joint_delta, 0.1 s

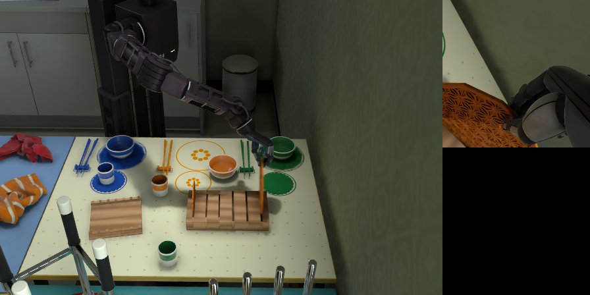R joints 95 24 -124 79 49 -36 38, 652 -104 195, 30 -36 -88, 77 64 0, 0, tips 13 33 103, 19 44 104, 5 43 105, -8 34 52, -18 33 47. Torso joints 720. Base. Camera 1325 -1107 1177, -51 61 -61, 76 65 1

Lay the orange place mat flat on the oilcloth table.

R524500493510525496490500t507538474i496481490m497479485r500500498l501501499 T502 B500500500
